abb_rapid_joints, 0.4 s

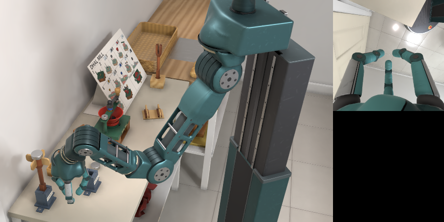R joints -7 28 109 -32 -107 -146, 520 -2 270, -1 0 -100, -70 71 0, 24, tips 0 -20 152, 17 10 153, -18 10 153. Torso joints 786. Base. Camera 605 929 1229, -30 -75 -58, -94 35 4
MoveAbsJ [-7.0,27.7,109.1,-32.2,-107.0,-145.7], vmax, fine, tool0;
g_MoveTo 23.5;
Set_thumb [0.0,-20.2,152.4];
Set_index [17.1,9.9,152.6];
Set_middle [-17.5,10.1,152.6];
Set_torso [785.9];
Set_base [0.0,0.0,0.0];

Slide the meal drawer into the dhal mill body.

MoveAbsJ [-7.1,27.6,109.2,-32.3,-107.0,-145.7], vmax, fine, tool0;
g_MoveTo 24.0;
Set_thumb [0.0,-20.3,152.4];
Set_index [17.1,10.4,152.7];
Set_middle [-17.8,10.7,152.4];
Set_base [0.0,0.0,-13.7];
